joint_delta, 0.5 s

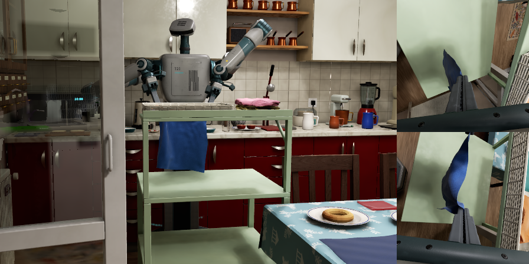R joints 60 49 -47 123 -110 91 -32, 598 -216 1137, 38 28 -88, 92 1 39, 2. L joints 124 18 -138 120 65 -27 -156, 592 19 1114, 36 -36 -86, 93 4 37, 2. Torso joints 840. Base. Camera 2793 -467 1301, -97 20 -12, 20 98 1

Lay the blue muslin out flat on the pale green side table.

R481506496504477482499498 L525481485500511485483498 B500500500
